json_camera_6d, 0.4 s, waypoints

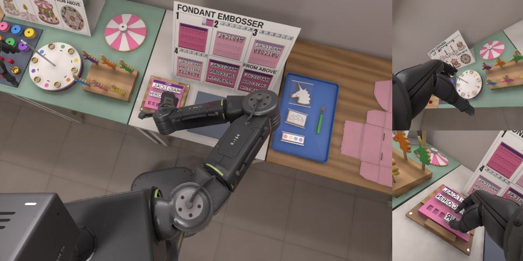R -130 -104 896, -25 13 96, 21 -96 18, 11, tips 13 23 104, 13 56 105, 6 38 52, -8 35 47, -18 35 43. L -492 -174 613, 2 20 98, 17 97 -20, 81, tips 13 10 103, 18 -89 104, 3 -90 105, -11 -90 102, -24 -88 86. Base. Camera 909, -1 -20 -98
{"right": {"position": [-0.130, -0.104, 0.896], "rotation": [-0.946, -0.247, -0.209, 0.211, -0.961, 0.180], "gripper": 0.011, "thumb": [0.013, 0.023, 0.104], "index": [0.013, 0.056, 0.105], "middle": [0.006, 0.038, 0.052], "ring": [-0.008, 0.035, 0.047], "little": [-0.018, 0.035, 0.043]}, "left": {"position": [-0.492, -0.174, 0.613], "rotation": [0.986, -0.168, 0.019, 0.168, 0.966, -0.198], "gripper": 0.081, "thumb": [0.013, 0.010, 0.103], "index": [0.018, -0.089, 0.104], "middle": [0.003, -0.090, 0.105], "ring": [-0.011, -0.090, 0.102], "little": [-0.024, -0.088, 0.086]}, "base": [0.000, 0.000, 0.000]}

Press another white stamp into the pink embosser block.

{"right": {"position": [-0.031, -0.086, 0.865], "rotation": [-0.970, 0.126, -0.210, -0.168, -0.967, 0.192], "gripper": 0.012, "thumb": [0.013, 0.021, 0.104], "index": [0.013, 0.057, 0.105], "middle": [0.006, 0.037, 0.060], "ring": [-0.008, 0.034, 0.053], "little": [-0.018, 0.034, 0.047]}, "left": {"position": [-0.491, -0.174, 0.612], "rotation": [0.986, -0.167, 0.019, 0.168, 0.966, -0.198], "gripper": 0.081, "thumb": [0.013, 0.010, 0.103], "index": [0.018, -0.089, 0.104], "middle": [0.003, -0.090, 0.105], "ring": [-0.011, -0.090, 0.102], "little": [-0.024, -0.088, 0.086]}, "base": [0.000, 0.000, 0.000]}
